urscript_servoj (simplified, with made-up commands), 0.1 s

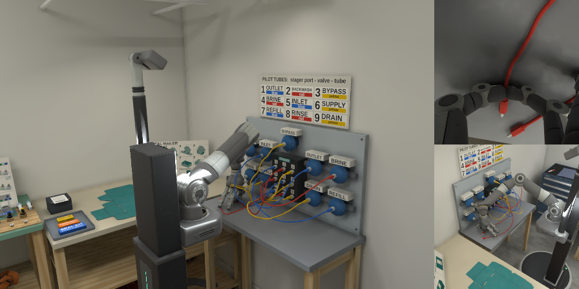R joints -4 60 47 86 -66 68 -152, 566 345 3, -5 -1 -100, -96 -28 5, 0, tips 0 -13 156, 30 114 166, 0 6 159, -30 118 163. Torso joints 721. Base. Camera -611 -1155 810, 56 80 -23, 81 -58 -4
servoj([-0.0653, 1.0522, 0.8212, 1.4954, -1.1518, 1.1931, -2.6491])
rq_move(255)
set_thumb([0.000, -0.013, 0.156])
set_index([0.030, 0.114, 0.166])
set_middle([0.000, 0.006, 0.159])
set_ring([-0.030, 0.118, 0.163])
set_torso([0.721])
set_base([0.000, 0.000, 0.0000])

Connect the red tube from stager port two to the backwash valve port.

servoj([-0.0662, 1.0519, 0.8192, 1.4982, -1.1548, 1.1856, -2.6399])
set_thumb([0.000, -0.002, 0.150])
set_index([0.030, 0.106, 0.171])
set_middle([0.000, -0.012, 0.146])
set_ring([-0.030, 0.110, 0.168])
set_base([0.000, 0.000, -0.0002])
